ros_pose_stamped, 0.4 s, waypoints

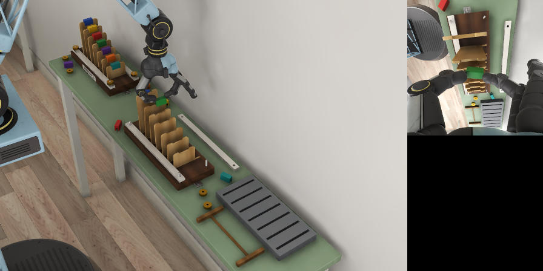R 594 -49 202, 0 1 -100, 100 -9 0, 29, tips 0 -28 159, 30 110 168, 0 24 160, -30 108 169. Base. Camera -60 -1420 1284, 40 66 -63, 86 -51 0
pose: {position: {x: 0.5936, y: -0.0488, z: 0.2016}, orientation: {x: -0.738, y: -0.674, z: -0.004, w: 0.001}}
gripper: {position: 0.0288}
thumb: {thumb_x: 0.0000, thumb_y: -0.0279, thumb_z: 0.1585}
index: {index_x: 0.0303, index_y: 0.1105, index_z: 0.1680}
middle: {middle_x: 0.0000, middle_y: 0.0242, middle_z: 0.1601}
ring: {ring_x: -0.0303, ring_y: 0.1076, ring_z: 0.1692}
base: {forward: 0.0000, left: 0.0000, turn_left: 0.000}

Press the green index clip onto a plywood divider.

pose: {position: {x: 0.5863, y: -0.0959, z: 0.1730}, orientation: {x: -0.686, y: -0.728, z: -0.002, w: -0.003}}
gripper: {position: 0.0138}
thumb: {thumb_x: 0.0000, thumb_y: -0.0134, thumb_z: 0.1510}
index: {index_x: 0.0303, index_y: 0.1056, index_z: 0.1709}
middle: {middle_x: 0.0000, middle_y: 0.0037, middle_z: 0.1501}
ring: {ring_x: -0.0303, ring_y: 0.1050, ring_z: 0.1707}
